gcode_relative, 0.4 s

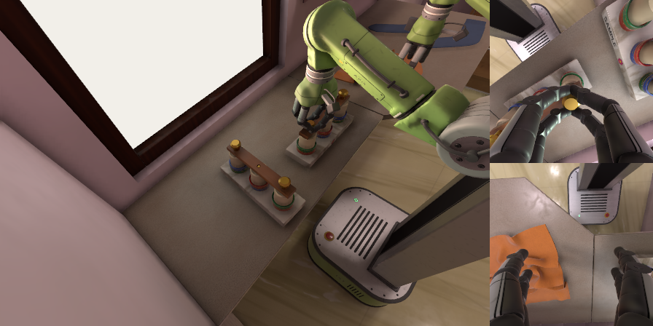R 232 -202 138, 0 0 -100, 0 100 0, 126, tips 18 -74 147, 18 74 147, -18 74 147, -18 -74 147. L 327 176 130, 0 0 -100, 54 84 0, 0, tips 19 3 145, 18 -6 145, -18 -5 145, -18 5 145. Base. Camera 111 602 603, 45 -37 -81, -72 -69 -9

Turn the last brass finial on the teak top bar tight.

T2 G91 G1 X0.1 Y-0.7 Z-0.3 A0.1 B-0.2 C-44.0 S0.4
